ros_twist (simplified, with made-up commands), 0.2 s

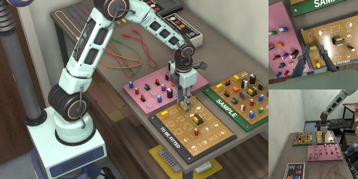R 483 10 31, 0 0 -100, 8 -100 0, 33. Camera -176 -1094 1312, 28 68 -68, 89 -44 -7

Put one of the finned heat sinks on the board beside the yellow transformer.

twist: {linear: {x: 0.000, y: 0.000, z: 0.065}, angular: {x: 0.00, y: 0.00, z: 0.00}}
gripper: {position: 0.033}
